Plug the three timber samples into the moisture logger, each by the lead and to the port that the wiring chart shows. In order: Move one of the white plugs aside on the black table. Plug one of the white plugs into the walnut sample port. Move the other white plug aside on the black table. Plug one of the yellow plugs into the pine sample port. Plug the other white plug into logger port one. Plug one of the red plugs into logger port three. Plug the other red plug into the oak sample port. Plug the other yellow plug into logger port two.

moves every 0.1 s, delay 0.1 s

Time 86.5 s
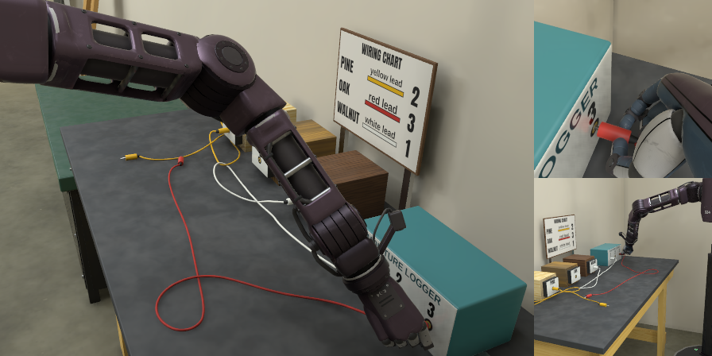C527 R559639393542583536538520410002t513528590i515549592m506537553r492536547l482535543e487555424

hold
R505500506
R505500506
R505500506
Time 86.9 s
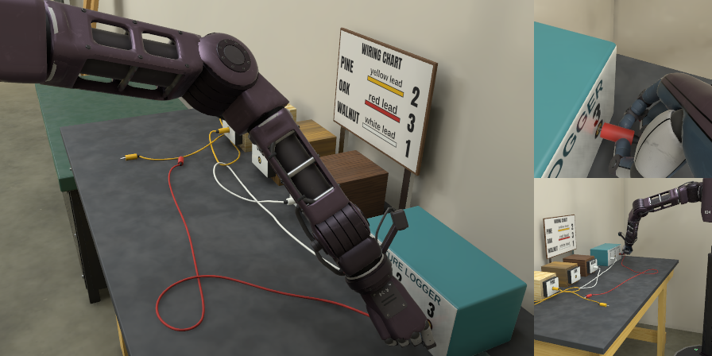C527 R560639394542583536538520410002t511529589i515549592m506537553r492536547l482535543e488555423

R500500503
R497500501t506518490
R495500500
R494499500
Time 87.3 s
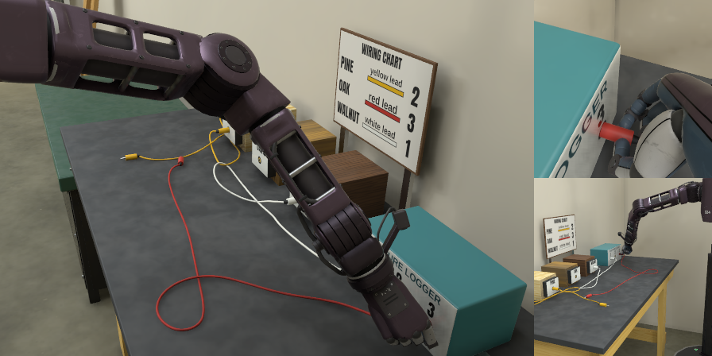C527 R560639394542583536538520410002t512528590i516549592m506537553r492536547l482535543e488555423

Rt504517491i504482486l500501499
Rt504518490i504481485
Rt503519489
R497499499
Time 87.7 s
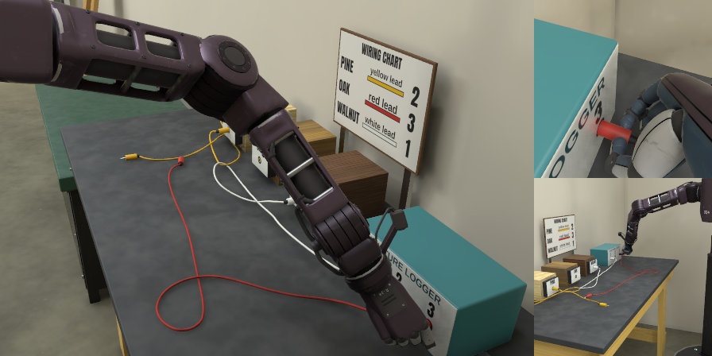C527 R560640394541583536538520410002t514528590i515549592m506537553r492536547l481535543e487555425

Ri505480485
Rt501510495i502489493
Rt501500500i500499500
Rt500498500i499502500
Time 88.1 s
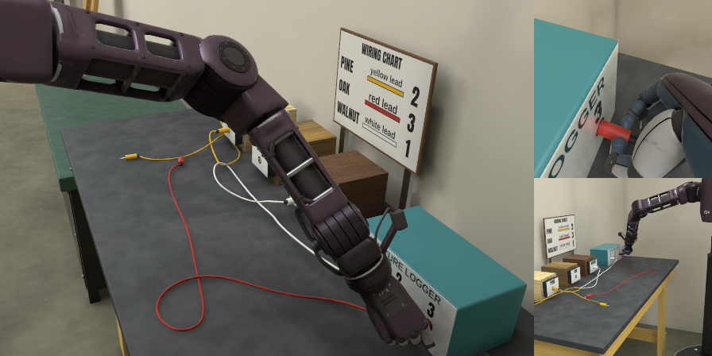C527 R560640394541583537539520410002t514528590i516549592m506537553r492536547l481536542e487555425

Rt500495500i499504500
R498499500t499491500i498511499m500499502r500500501l500499502
Rt499490501i499511499m500500505r500499503
Rt499495500i499507499m500500505r500498506l500499504
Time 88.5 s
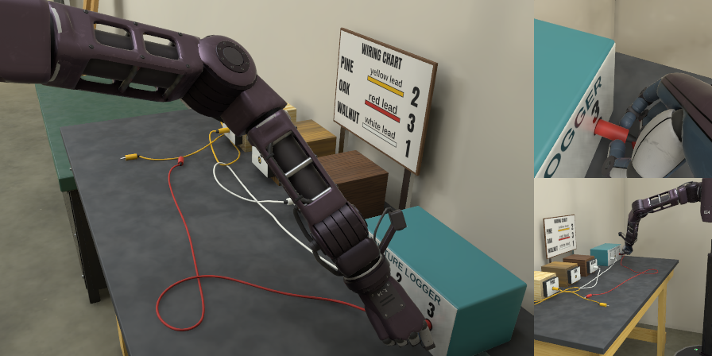C527 R559640394541583536538520410009t515523590i515554592m506537553r492536547l481535543e487556425

Rm500500505r500499504l501498505
R497494499i500499500m500500505l501499503
R494484498t500501500r500500502
R488476495m500500503l500500501
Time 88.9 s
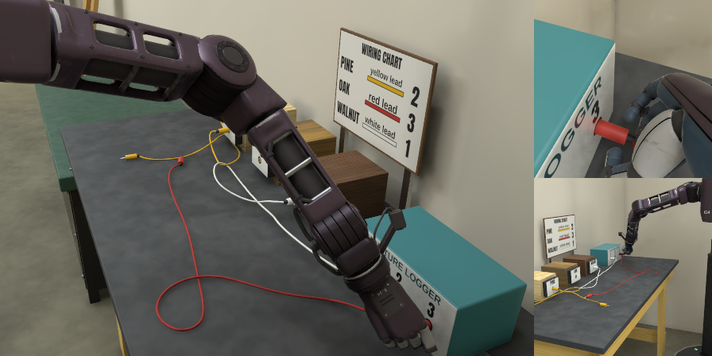C527 R559639394542583536538520410018t514518590i514561591m506537559r492534552l482533548e486555425

R480473492
R477476491r500500502
R479480491l500500501
R485486493r500500502
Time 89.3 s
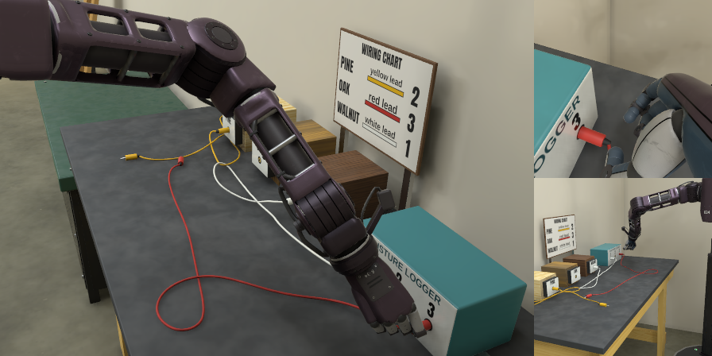C527 R552629391542583536539520410017t514519591i514560591m506537562r492534553l482533549e482551432

R492493497
hold
Rl501499501
hold
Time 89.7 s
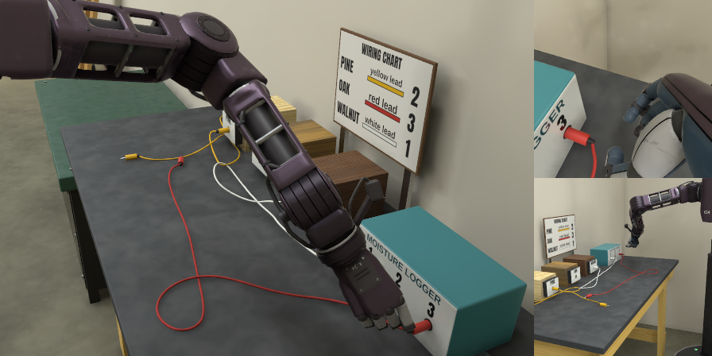C527 R549626389542583536538520410016t514519591i514560591m506537562r492534555l482533550e480550435

R497500500500499499500
R490503502498494499500t500504499i500497499m500500499r500500499l500500499
R481506504497488498500t500501500i500499500m499500500r499500500l500501500
R470509508496481497500t500504499i500496499m500500499r500500499l500500499
R463511510495475495500t500499500i500500501m500500501r500500501l500500501
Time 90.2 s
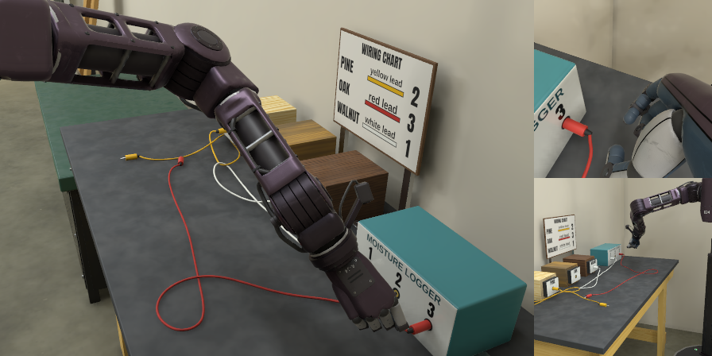C527 R545627390540584538546518413014t514521590i514558591m505537562r492534555l482533550e476556437

R459513510495472494500t500503499i500497499m500500499r500500499l500500499
R458515510496472493500t500499501i500501501m500500501r500500501l500500501
R461515509497474494500i500501500
R466513509497477494500
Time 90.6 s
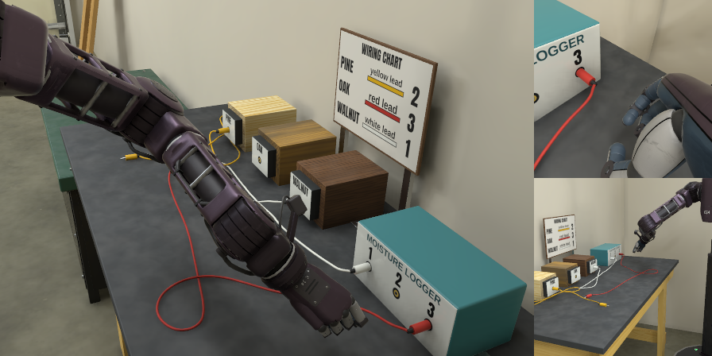C527 R529632395531584545575508435011t514523590i514556591m505537562r492534555l482533550e456577438

R473510507498482495500
R480508505499487497500
R489504502500493498500
hold
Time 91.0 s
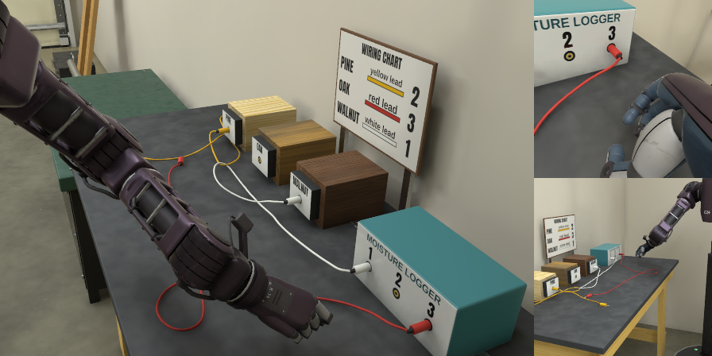C527 R518637398524584549590500457013t514521591i514558591m505537563r492534556l482533550e443589434

hold
hold
hold
B501500501
B508503507
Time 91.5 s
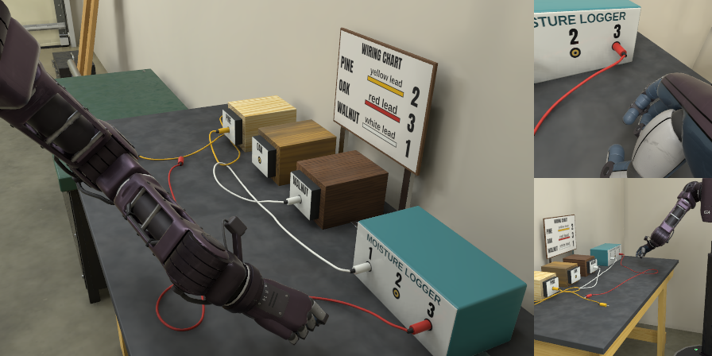C527 R517637398523583550591500459013t514521591i514558591m505537563r492534556l482533551e442590433

B520509519
B534515532
B545520543
B552524550
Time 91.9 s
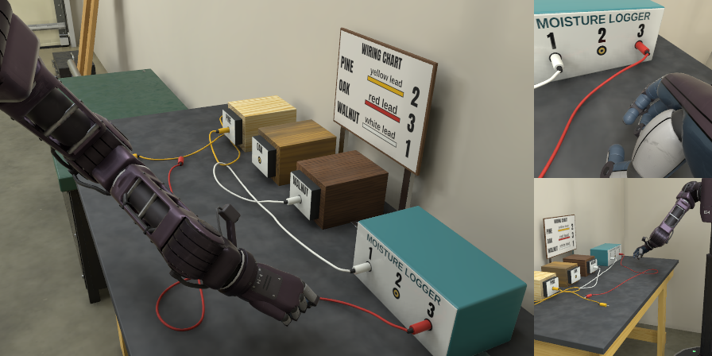C527 R513637411520583552593500464013t514521591i514558591m505537563r492534556l482533551e436590444

B553525551
B550523549
B543520542
B532515531
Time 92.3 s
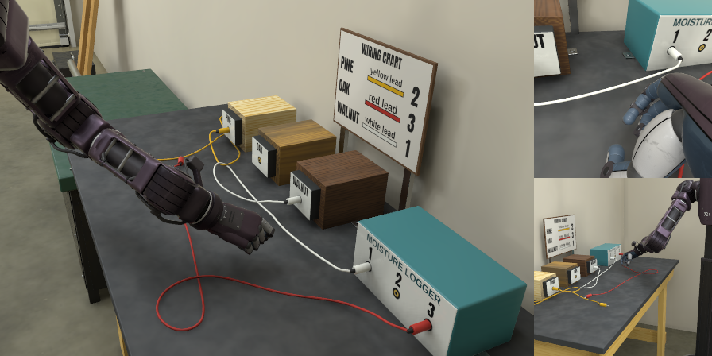C527 R496637454513583554597499478013t514521591i514558591m505537563r492534556l482533551e415590473

B519508518
B510503509
B513502512
B526504524
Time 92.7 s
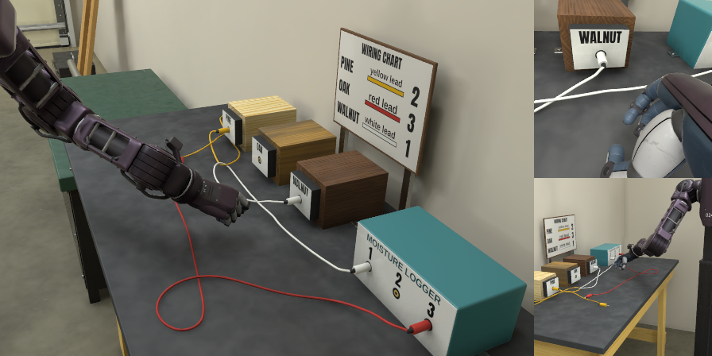C527 R486637471509583554599499484013t514521591i514558591m505537563r492534556l482533551e405590485

B541506537
B552508547
B557510552
B556510552
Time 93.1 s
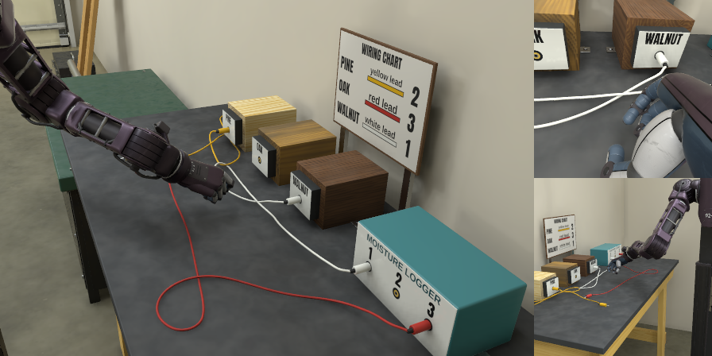C527 R474637497504583555600500494013t514521591i514558591m505537563r492534556l482533551e391590503

R500499497500500500500 B551509547
B542507539
B529505527
B514502513
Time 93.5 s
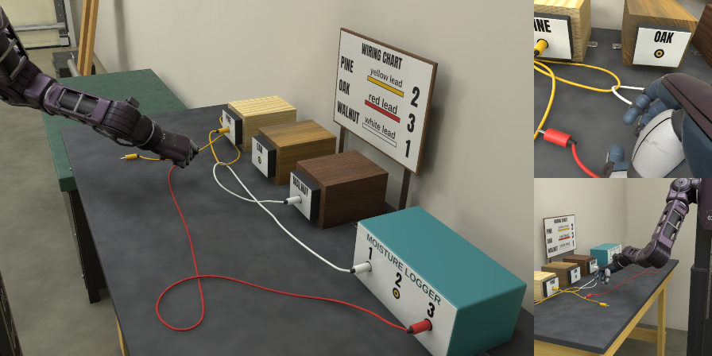C527 R452637533496584555600499508013t514521591i514558591m505537563r492534556l482533551e370590526

hold
hold
hold
hold
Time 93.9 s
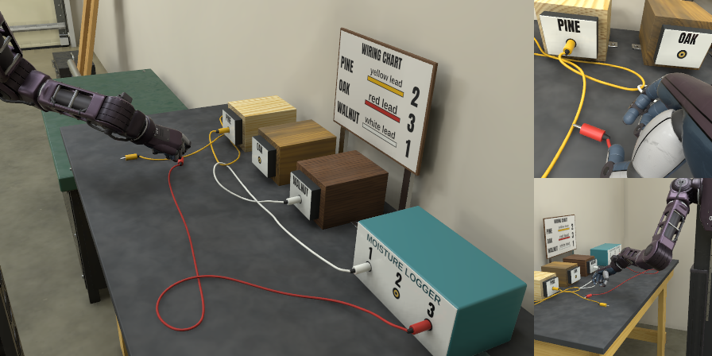C527 R449637537495583555599500510013t514521591i514558591m505537563r492534556l482533551e367590530

hold
hold
hold
R503505508
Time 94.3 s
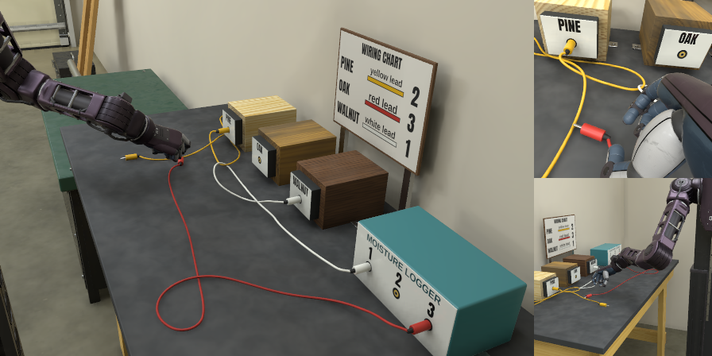C527 R449637537495584555599500510013t514521591i514558591m505537563r492534556l482533551e366590530

R506511518500501500500
R508515523
R507515521500501500500
R505513514500501500500
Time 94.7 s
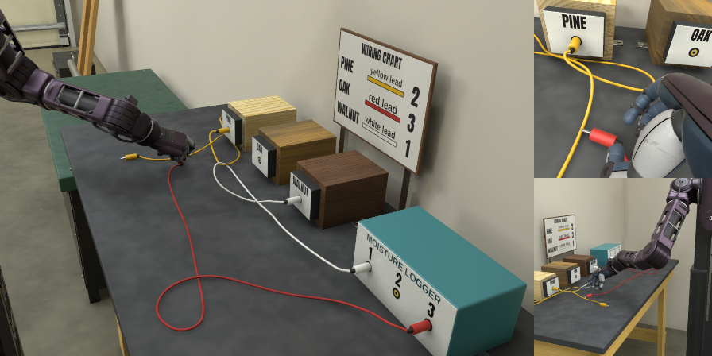C527 R451641543495583555600500510013t514521591i514558591m505537563r492534556l482533551e368589531

R502512507
R500513502
R499512500t501505499i501495500
R500509499
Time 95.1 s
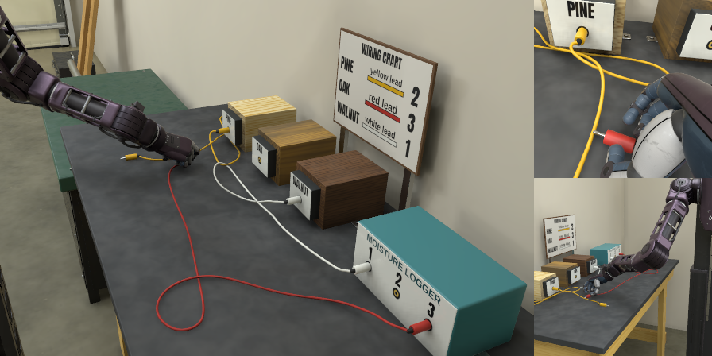C527 R453647547495583555600500509013t514521591i514558591m505537563r492534556l482533551e370590530

R500504500t501505500
R499501500t500502500i500495500
Ri500495500
Rt499496500
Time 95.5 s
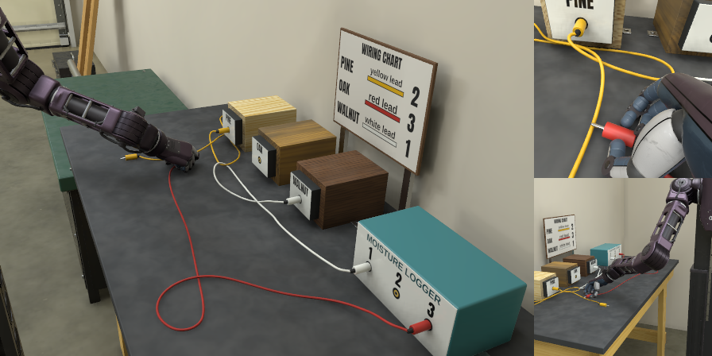C527 R453649547495583555600500509006t515526591i515553591m505537562r492534556l482533551e370591529

Rt500496500
Rt501502498i501497498m499500500r500500499l500500499
Rt501510497i501493496m500500498r500500497l500500498
R499499500t502516493i503488492m500500497l501500498
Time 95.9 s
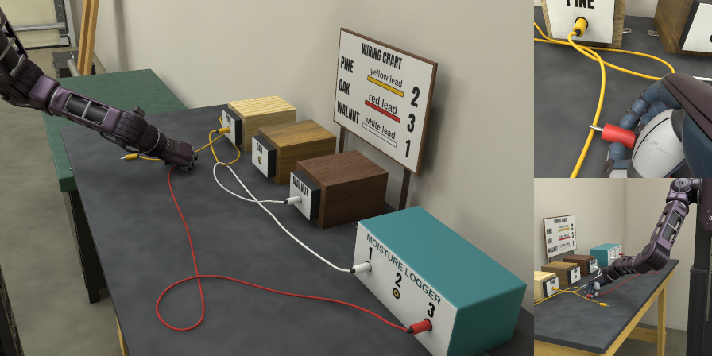C527 R453649547495583555600500509007t514523590i515549591m505537562r492534556l482533550e370591529

R499495500t502516493i503487492l501500498
R500489499t502515492i503486492m500500497r500500498l501501498e501494507
R500481499r500500498
R500475499t501511495i502489494m500500497r500500498l500500498
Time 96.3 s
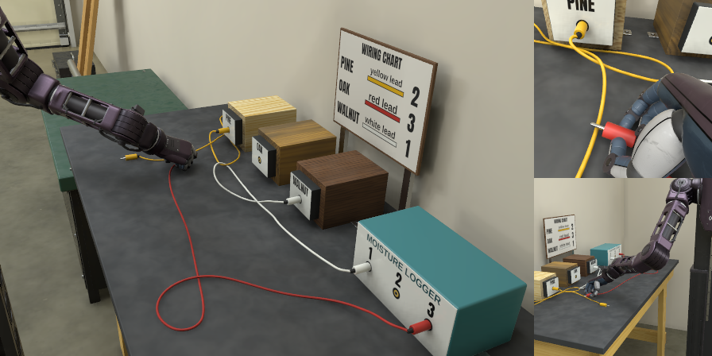C527 R453647547495583555600500509003t515527590i515548591m505537559r492534553l483533548e370590530

R499472500t500506498i501493497r500500498l500500498
R499472500m500500497r500500498
R499479500r500500498l500500498
Rm500500498r500500498
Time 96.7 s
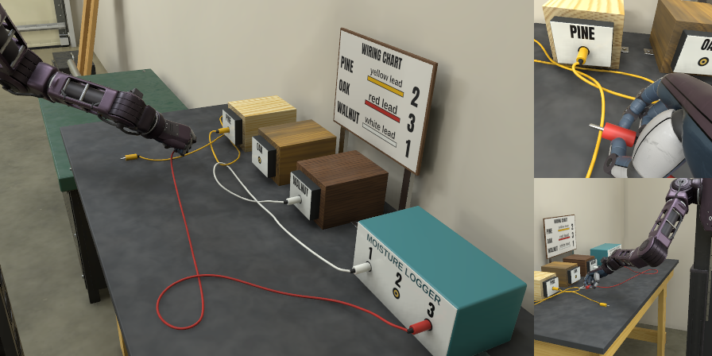C527 R452637547495584555600500509003t514527590i516548591m505537556r492534550l482533546e369586534

R500497499
R500499499t501507496m500501499r500501498l500501499
Rt501508496i501492496m500501499
R500499499500501500500t502510495i502490495l500501499
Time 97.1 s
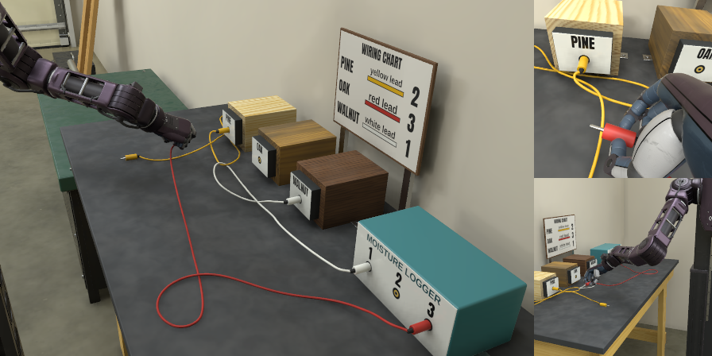C527 R453634547495583555600500509003t514527590i515548591m505537554r492534548l482533544e369585535

R503499495500506501500r499501499l500501499
R508498491499512503500
R513496486499519505500t501511495e512480517
R517495483499523506500r500501500e517473522
